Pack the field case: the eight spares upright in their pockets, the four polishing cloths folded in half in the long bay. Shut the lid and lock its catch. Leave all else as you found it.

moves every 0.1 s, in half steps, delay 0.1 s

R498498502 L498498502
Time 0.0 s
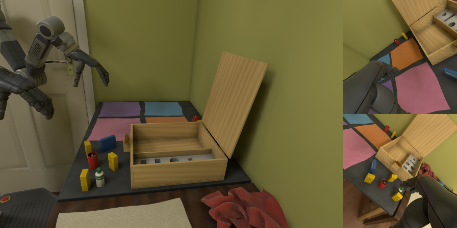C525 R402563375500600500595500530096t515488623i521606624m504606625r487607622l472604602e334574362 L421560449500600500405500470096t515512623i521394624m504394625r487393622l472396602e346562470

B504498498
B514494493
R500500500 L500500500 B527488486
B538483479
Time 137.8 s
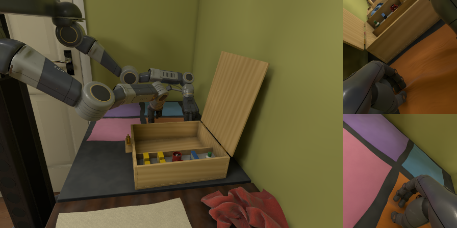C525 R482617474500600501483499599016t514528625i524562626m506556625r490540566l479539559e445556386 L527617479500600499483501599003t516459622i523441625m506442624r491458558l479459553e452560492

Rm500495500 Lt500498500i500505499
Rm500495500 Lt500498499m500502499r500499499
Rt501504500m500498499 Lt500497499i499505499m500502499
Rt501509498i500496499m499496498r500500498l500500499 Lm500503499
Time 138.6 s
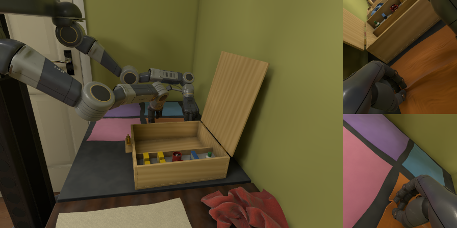C525 R482617474500600501483499599002t515535623i523557625m506548624r490540563l479539557e445556386 L527617479500600499483501599000t516457622i523443625m506444624r490457556l478458551e452560492

Ri500497499m500496499l500500498
Rt501508498r500500497l500500498 L496504502
Rt501510498i500496499m499495498l500500498 Lt500496499i499506498m500503499
Rt502517494i499492497m499491495r500501497l500501498 Lt501488495i499509496m499506497r500500501l500500501
Rt502522491i498490496m498488493 Lt501483492i498512495m499509496
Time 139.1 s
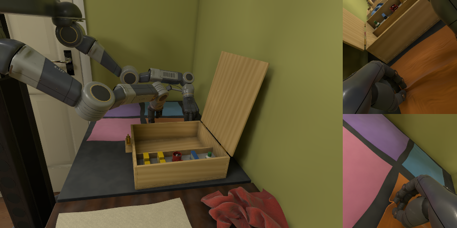C525 R482617474500600501483499599001t515536623i523556625m506548625r490540560l479539554e445556386 L527617479500600499483501599000t516457622i523443625m506445624r490457556l478458551e452560492

R496502497t502523490i498491496m498487493l500501498 L496502502
R495500498r500501498 L496500502r500499499l500500499
R496498497t501521491i499492497l500501499 L496496502
R496494497l500501499 L496492500t501483493
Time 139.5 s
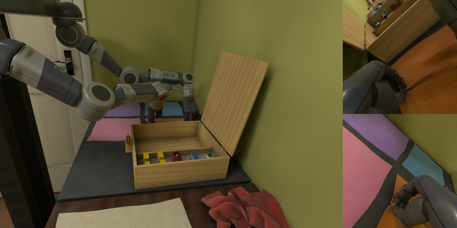C525 R482617474500600500483500599000t517539623i522553623m507547625r490541557l478541552e445556386 L527617479500600499483501599000t516456622i523443625m506446624r490457557l478458552e452560492

R496488497r499501499 L497486499
R496482497t501516493i498490496 L496480497i498512496
R497478499r499502499 L496476497t502483492m500509495
R499476498m500497499 L496476497i497513495
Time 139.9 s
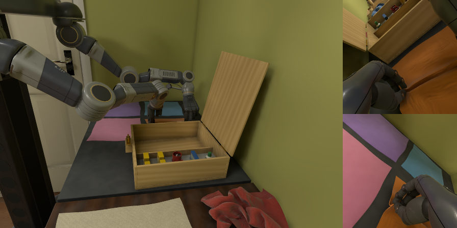C525 R482614474500600500483500599000t517549619i524553624m505538620r490542556l478542551e446556385 L526614479500600499483501599000t516455622i524444625m505446624r490457556l478458551e451561492

R499476498r500501500 L499476498
R497476499 L497476499t502482492m499509496
R496484497m500502499 L497484499
Rm500502499
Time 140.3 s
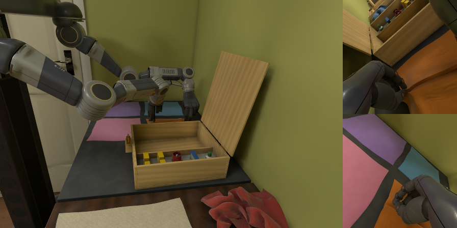C525 R482610474500600500483500599000t516549619i524553624m505538620r490543556l478542551e447554384 L526610479500600499483501599000t516456622i523444625m506446624r490457556l478458551e451561492

Li498513495
Rt501507497i497491497m500501501r500500499 Lm500509495
Rt500498501i499496499m500505504r500501498l500501498
Rt499490503i500500501m501508505 Lm500510495
R499500498t498488503i501502500m500511505r500500499l500500499
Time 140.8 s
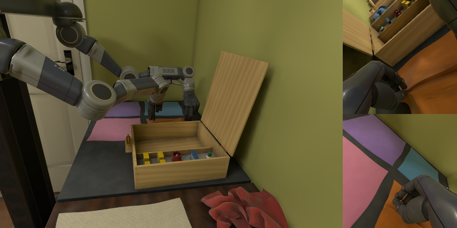C525 R482609474500600500483500599000t517549620i524555625m505540620r490544555l478542550e447554384 L526609479500600499483501599000t516456622i524445625m505446624r490457556l478458551e451561492

Rt497480504i501510501m500521506r500498504l501498502
R501500497t497472504i501518501m500525505r500497508l502496506
R502502495t498473502i501522500m500524502l501497509
R502504495i499516499m501520500
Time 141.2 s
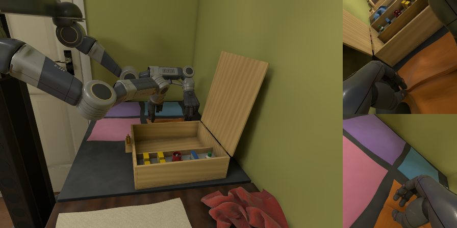C525 R482609473500600500483500599022t514527624i525567627m505562626r490541560l479539553e447554384 L526609479500600499483501599000t516456622i524445625m505446624r490457556l478458551e451561492

R501504493t500492500i499508499r500500502
R502504495499500498500r500500502
R502504495r500500502l500500502
R500504496t501501501i499499500r500500502
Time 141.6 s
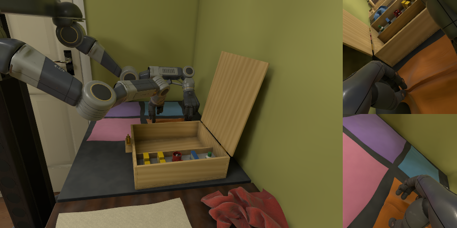C525 R483611472500600500483500599048t514515624i524579625m506578625r490541563l478539558e447554384 L526609479500600499483501599000t516456622i524445625m505446624r490457556l478458551e451561492

R498506496r500500502
R498506496
R497506499r500499501
R497506499
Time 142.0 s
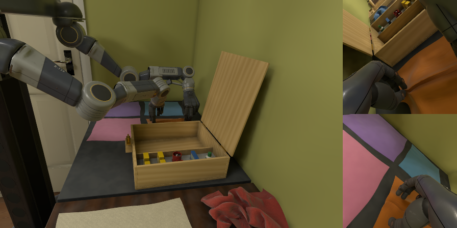C525 R483612472500600500483500599047t515516625i524578625m506578625r490541565l478539560e447555384 L526609479500600499483501599000t516456622i524445625m505446624r490457556l478458551e451561492

R497508499
R496508497
R496506497
R498506496
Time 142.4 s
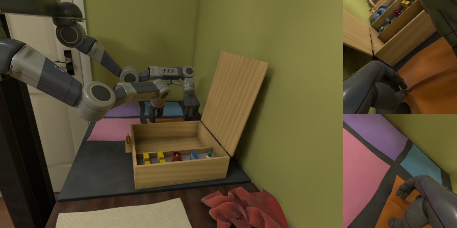C525 R483614472500600500483500599047t515516625i523578625m506578625r490540566l478539560e446555385 L526609479500600499483501599000t516456622i524445625m505446624r490457556l478458551e451561492

R499506498
R497506499
R497506499
R499506498
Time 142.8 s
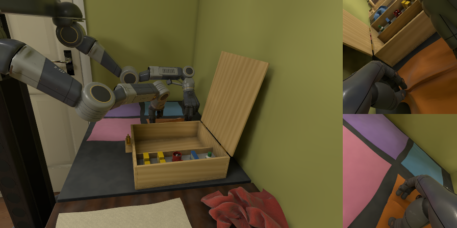C525 R483616472500600500483500599047t515516625i523578625m506578625r490540566l478539560e446556385 L526609479500600499483501599000t516456622i524445625m505446624r490457556l478458551e451561492

R499506498
R496504497
R496506497
hold
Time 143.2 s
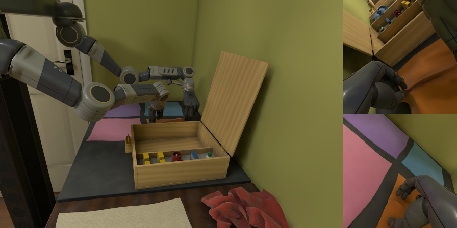C525 R483617472500600500483500599047t515515625i523578625m506578625r490540566l478539560e445556385 L526609479500600499483501599000t516456622i524445625m505446624r490457556l478458551e451561492

Ri500501500
Rt500500499
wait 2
Rt500505500i500496500m500495500
hold
Ri500495500
Rt500504500i500495500m500495500
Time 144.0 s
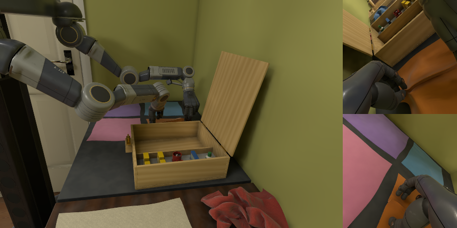C525 R483617472500600501483499599044t515517624i524577625m506575625r490540566l478539560e445556386 L526609479500600499483501599000t516456622i524445625m505446624r490457556l478458551e451561492

Rt500505500m500495500
Ri500498500m500495500
Rt500505500i500499500m500495500
Rt500505500m500495500
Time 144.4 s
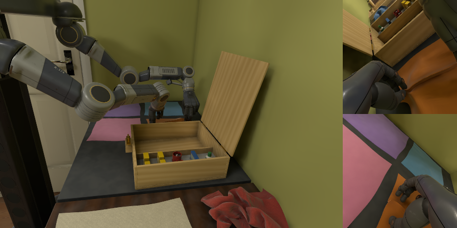C525 R483617473500600501483500599039t515518624i524576626m506569625r490540566l478539560e445556386 L526609479500600499483501599000t516456622i524445625m505446624r490457556l478458551e451561492

Rt500505500i500499500m500495500
Rt500506500m500495500
Ri500499500m500495500
Rt500503500m500495500
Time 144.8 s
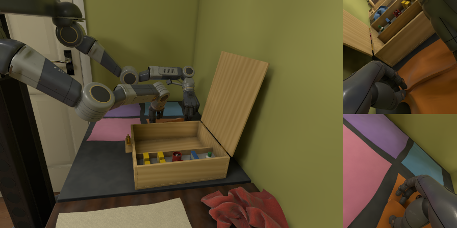C525 R483617472500600500484500599036t515519625i524577626m506563625r490540566l478539560e445556386 L526609479500600499483501599000t516456622i524445625m505446624r490457556l478458551e451561492

Rt500502500m500495500
Rm500495500
Rm500495500
Rm500495500
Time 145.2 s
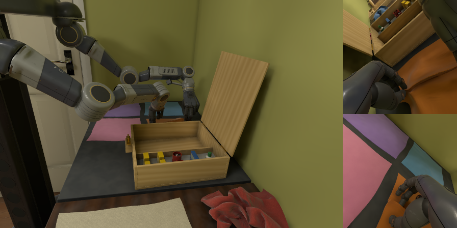C525 R483617472500600500484500599033t515519625i524578626m506557625r490540566l478539560e445556386 L526609479500600499483501599000t516456622i524445625m505446624r490457556l478458551e451561492

Rm500495500
Rm500495500
Rm500495500
Rt500505499m500499499
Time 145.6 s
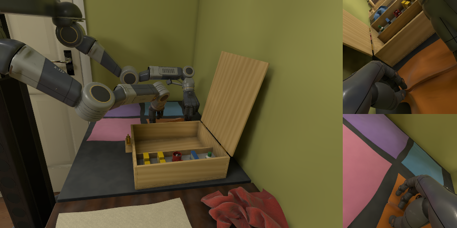C525 R483617472500600500484500599030t515519625i524577626m506552626r490540566l478539560e445556386 L526609479500600499483501599000t516456622i524445625m505446624r490457556l478458551e451561492

Rt500510498i500496499m500498498r500500499l501500499
Rt501514497i499494499m500497497r500500497l501500497
Rt501514497i499493499m500496498
Rr500500497
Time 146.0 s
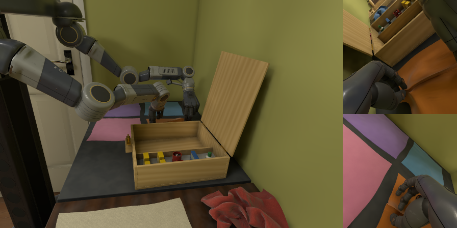C525 R483617472500600500483500599022t515525624i524577625m506548624r490540565l479539559e445556386 L526609479500600499483501599000t516456622i524445625m505446624r490457556l478458551e451561492

Rr500500497l501501497
Rt500502500i500494500
Rm500498500r500500497
Rt500502500r500501497l500500498
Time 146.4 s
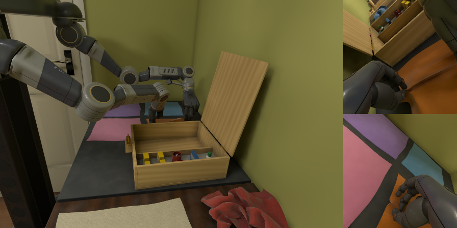C525 R483617473500600501483499599012t516534622i523575625m506547623r490540561l479539555e445556386 L526609479500600499483501599000t516456622i524445625m505446624r490457556l478458551e451561492

Rt500503500i500493499m499497499l500500498
Rm499496499r500501497l500500498
R497504495t500504499i499493499l500501498
R497502495m500496499r500501498
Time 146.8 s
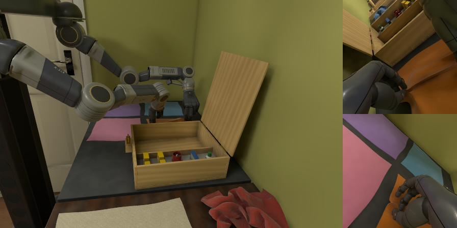C525 R483617473500600501483499599010t516534623i524573625m506546624r490541558l479540553e445556386 L526609479500600499483501599000t516456622i524445625m505446624r490457556l478458551e451561492

Rt500504499i499494499
R499502494t500505499r499502499l500501499
Ri500496499
Ri500496500
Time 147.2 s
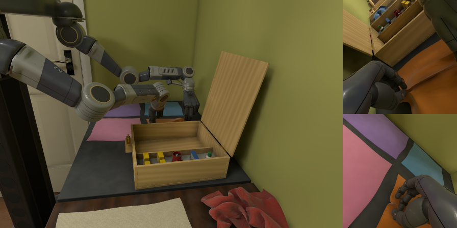C525 R483617473500600500483500599008t516534623i523569625m506545625r490542556l478541551e445556386 L526609479500600499483501599000t516456622i524445625m505446624r490457556l478458551e451561492

Rt500506499
hold
Ri500497499
Rt500507498i500496499
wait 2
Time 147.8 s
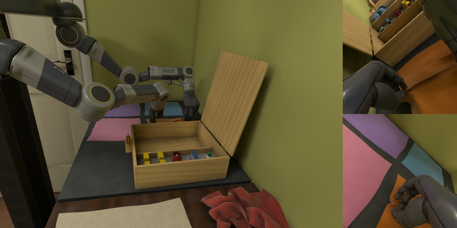C525 R483617472500600500483500599006t516535623i523566624m506546625r490543556l478541551e445556386 L526609479500600499483501599000t516456622i524445625m505446624r490457556l478458551e451561492

R496500497
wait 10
R498498496
R498496496
R498494496
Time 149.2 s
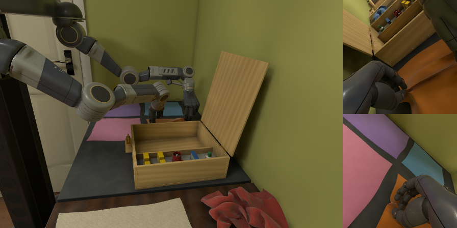C525 R483617472500600500483500599005t517535623i523564624m506546625r490543556l478541551e445556386 L526609479500600499483501599000t516456622i524445625m505446624r490457556l478458551e451561492

hold
R497496499
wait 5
R499496498
R499494498
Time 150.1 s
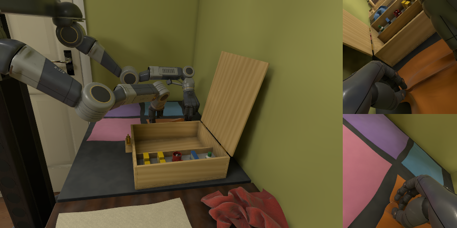C525 R483616472500600500483500599004t517535623i523564624m506546625r490543556l478541551e445556385 L526609479500600499483501599000t516456622i524445625m505446624r490457556l478458551e451561492

R497490499
R496488497
R496484497
R498482496
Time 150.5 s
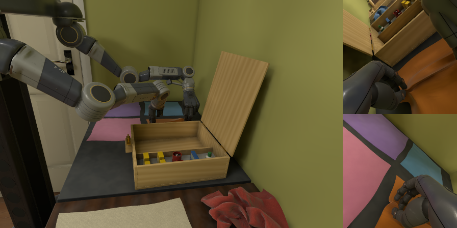C525 R483615472500600500483500599004t517535623i523564624m506546625r490543556l478541551e446556385 L526609479500600499483501599000t516456622i524445625m505446624r490457556l478458551e451561492

R499480498e508488498
R497480499e508488498
R497484499e506492499
R496488497
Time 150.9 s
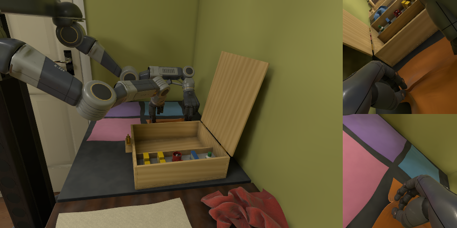C525 R483611472500600500483500599004t517535623i523564624m506546625r490543556l478541551e447554384 L526609479500600499483501599000t516456622i524445625m505446624r490457556l478458551e451561492

hold
R499496498
hold
hold
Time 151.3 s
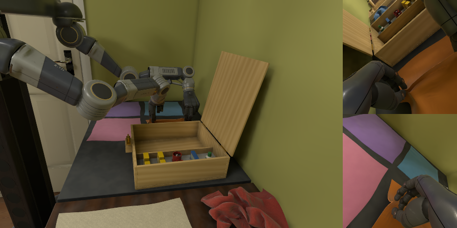C525 R483609472500600500483500599004t517535623i523564624m506546625r490543556l478541551e448554383 L526609479500600499483501599000t516456622i524445625m505446624r490457556l478458551e451561492

R496490497 L496490497
R496480497 L498480496
R496468497 L498468496
R496462497 L498460496
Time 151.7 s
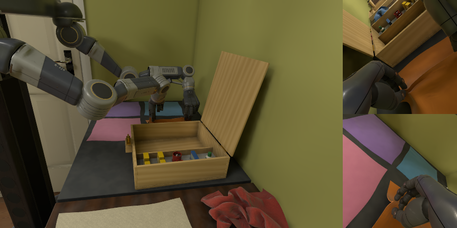C525 R483607472500600500483500599004t517535623i523564624m506546625r490543556l478541551e448553383 L526607479500600499483501599000t516456622i524445625m505446624r490457556l478458551e451561492

R498458496 L496458497
R498458496 L498456496
R496458497 L498456496
R496458497 L498458496
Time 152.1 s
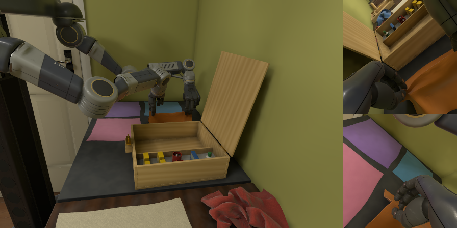C525 R483599472500600500483500599004t517535623i523564624m506546625r490543556l478541551e450551381 L527599479500600499483501599000t516456622i524445625m505446624r490457556l478458551e452560492

R498458496 L498458496
R498458496 L496458497
R496458497e511478499 L498458496
R497458499e511476499 L498458496
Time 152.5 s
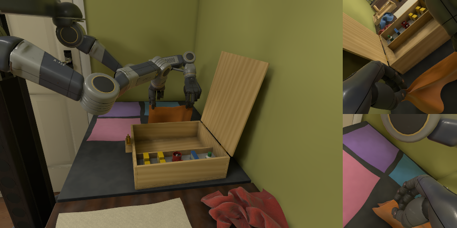C525 R483590471500600500483500599004t517535623i523564624m506546625r490543556l478541551e451548381 L527590479500600499483501599000t516456622i524445625m505446624r490457556l478458551e454558492

R496458497 L498458496
R498460496 L498458496
R498466496 L498466496
R496476497 L496476497
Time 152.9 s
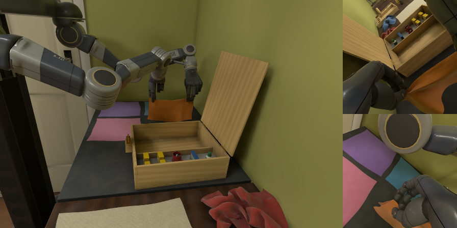C525 R483581471500600500483500599004t517535623i523564624m506546625r490543556l478541551e453543380 L527581478500600499483501599000t516456622i524445625m505446624r490457556l478458551e456555492

R496488497 L496486497
hold
R499498498
hold
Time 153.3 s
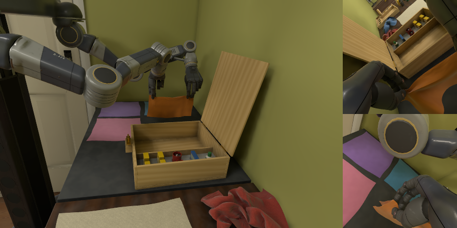C525 R483578471500600500483500599004t517535623i523564624m506546625r490543556l478541551e454542380 L527578478500600499483501599000t516456622i524445625m505446624r490457556l478458551e456554492

hold
hold
hold
hold
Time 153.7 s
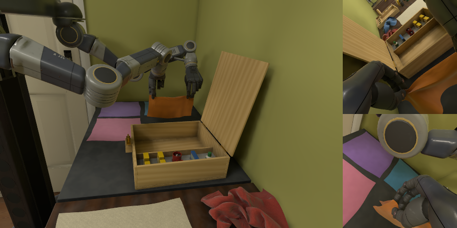C525 R483578471500600500483500599004t517535623i523564624m506546625r490543556l478541551e454542380 L527578478500600499483501599000t516456622i524445625m505446624r490457556l478458551e456554492

hold
hold
hold
hold
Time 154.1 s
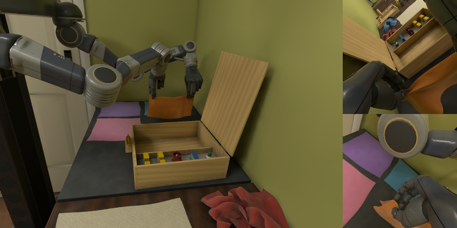C525 R483578471500600500483500599004t517535623i523564624m506546625r490543556l478541551e454542380 L527578478500600499483501599000t516456622i524445625m505446624r490457556l478458551e456554492

hold
hold
hold
hold
